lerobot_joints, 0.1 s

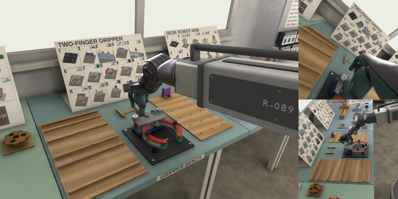R joints -9 80 55 -12 -45 20, 684 91 93, 1 1 -100, 100 -9 1, 13, tips 17 25 104, 17 71 105, 6 36 87, -8 31 78, -18 32 70. Torso joints 637. Base. Camera 83 401 510, 75 -45 -48, -49 -87 5
{"j1.pos": -9.1, "j2.pos": 80.4, "j3.pos": 55.4, "j4.pos": -11.8, "j5.pos": -44.5, "j6.pos": 20.2, "grip.pos": 14, "thumb_x.pos": 17.3, "thumb_y.pos": 25.1, "thumb_z.pos": 103.8, "index_x.pos": 17.4, "index_y.pos": 70.7, "index_z.pos": 105.5, "middle_x.pos": 6.2, "middle_y.pos": 36.1, "middle_z.pos": 86.6, "ring_x.pos": -8.5, "ring_y.pos": 31.5, "ring_z.pos": 78.3, "little_x.pos": -18.2, "little_y.pos": 32.2, "little_z.pos": 70.0, "t1.pos": 637.3, "forward.pos": 0.0, "left.pos": 0.0, "turn_left.pos": 0.0}

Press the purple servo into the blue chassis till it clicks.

{"j1.pos": -9.0, "j2.pos": 80.5, "j3.pos": 56.3, "j4.pos": -11.7, "j5.pos": -44.5, "j6.pos": 20.1, "grip.pos": 36, "thumb_x.pos": 20.3, "thumb_y.pos": 13.1, "thumb_z.pos": 116.8, "index_x.pos": 16.4, "index_y.pos": 85.7, "index_z.pos": 118.5, "middle_x.pos": 5.2, "middle_y.pos": 52.1, "middle_z.pos": 108.6, "ring_x.pos": -8.5, "ring_y.pos": 31.4, "ring_z.pos": 78.0, "little_x.pos": -17.9, "little_y.pos": 32.5, "little_z.pos": 70.5, "t1.pos": 637.3, "forward.pos": 0.0, "left.pos": -0.1, "turn_left.pos": 0.0}
